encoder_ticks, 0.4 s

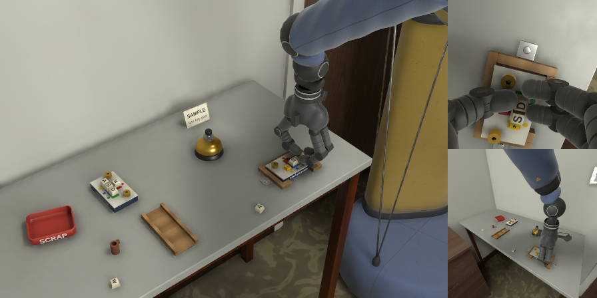R joints 96 17 134 134 50 -25 86, 273 -543 33, -1 1 -100, 72 69 1, 6, tips 0 -17 159, 15 8 158, -15 15 161. Torso joints 814. Camera 1293 -825 919, -77 7 -64, 9 100 0
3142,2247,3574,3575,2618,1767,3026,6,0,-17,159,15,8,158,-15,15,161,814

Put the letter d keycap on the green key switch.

3142,2247,3574,3576,2618,1767,3026,8,0,-19,159,15,10,158,-15,17,161,814
